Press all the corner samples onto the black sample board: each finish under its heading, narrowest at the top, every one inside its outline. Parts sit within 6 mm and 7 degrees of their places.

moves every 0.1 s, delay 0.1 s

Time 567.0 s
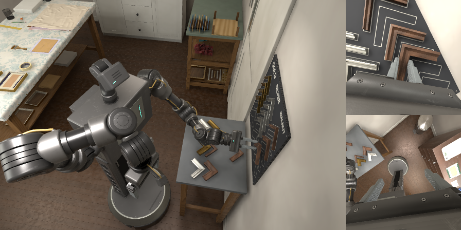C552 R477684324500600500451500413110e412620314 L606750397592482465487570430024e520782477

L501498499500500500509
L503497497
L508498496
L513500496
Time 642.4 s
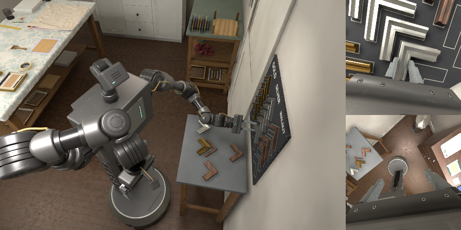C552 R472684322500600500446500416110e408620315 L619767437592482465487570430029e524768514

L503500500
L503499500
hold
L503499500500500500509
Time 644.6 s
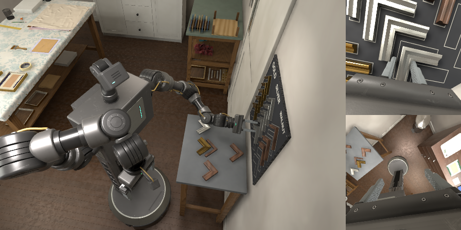C552 R472684322500600500446500416110e408620315 L620767436592482464486570430039e525768513

hold
L498500500
L496500501500500500461
hold
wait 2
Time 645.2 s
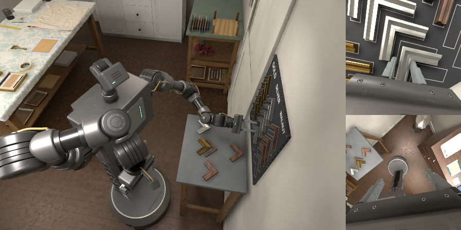C552 R472684322500600500446500416110e408620315 L619767437592482464486570430030e524768514

L498500500
L488500502
L479500504
L482499503
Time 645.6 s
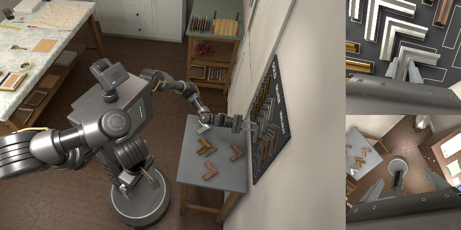C552 R473684322500600500446500416110e408620315 L618767437592482464486571430029e523768515

hold
L499499500
hold
hold
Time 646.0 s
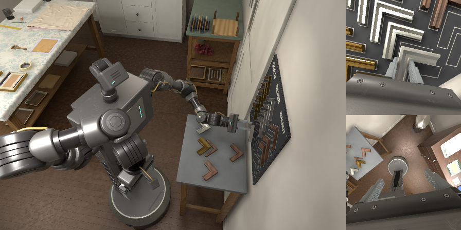C552 R472684322500600500446500416110e408620315 L613767438592482464486570430029e521768517

hold
L503496496
L506494493500499499500
L511495493
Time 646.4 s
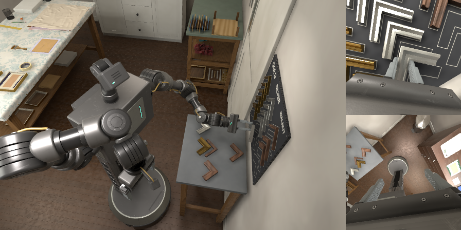C552 R472684322500600500446500416110e408620315 L614766437592482464486570430029e521769516

L514498494
L513499497
L508500499
hold
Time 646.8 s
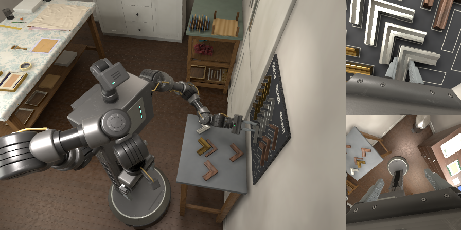C552 R472684322500600500446500416110e408620315 L619765435592481465488571430029e524769512

hold
hold
hold
hold
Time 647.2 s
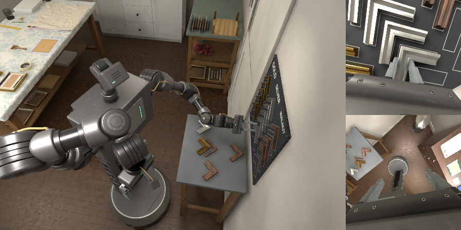C552 R472684322500600500446500416110e408620315 L619765435592482465488571430029e524769512

L501500500500500500509
L502500500
L502499499
L502499499
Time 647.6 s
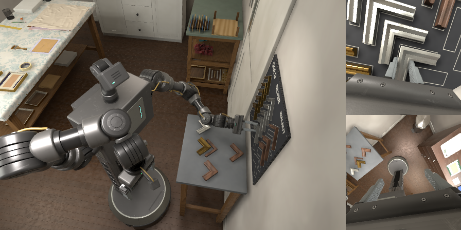C552 R472684322500600500446500416110e408620315 L620765435592482465488571430030e525769512

L502500499
L502500500
L502500500500500500509
hold
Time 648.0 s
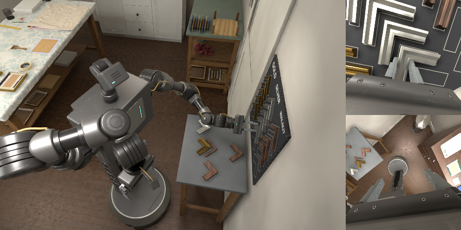C552 R472684322500600500446500416110e408620315 L620765435592482465488571430030e525769512

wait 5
L502500500500500500510
L502500500500500500508
hold
L500501500
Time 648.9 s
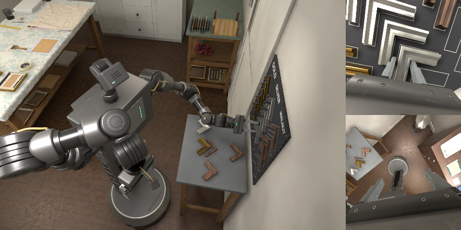C552 R472684322500600500446500416110e408620315 L621765435592481465488571430040e525769512

hold
hold
hold
L487500502e496498507
L474502504500500501500e491498513
